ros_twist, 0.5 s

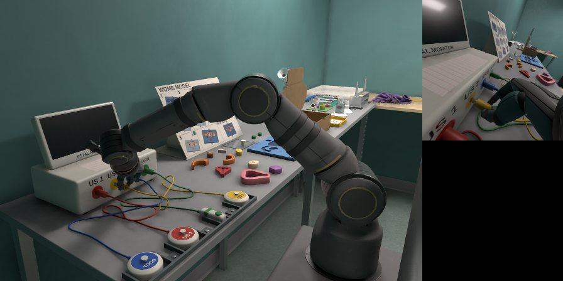R 612 67 56, 50 -2 -87, -4 -100 0, 5, tips 14 27 104, 13 51 106, 5 38 53. Base. Camera -9 642 431, 50 -82 -29, -85 -52 0

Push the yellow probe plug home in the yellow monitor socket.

twist: {linear: {x: 0.006, y: 0.000, z: -0.001}, angular: {x: 0.00, y: 0.00, z: 0.00}}
gripper: {position: 0.000}
thumb: {thumb_x: 0.000, thumb_y: 0.008, thumb_z: -0.004}
index: {index_x: 0.002, index_y: -0.008, index_z: -0.006}
middle: {middle_x: 0.000, middle_y: 0.000, middle_z: 0.000}
cmd_vel: {linear: {x: 0.000, y: 0.000}, angular: {z: 0.000}}
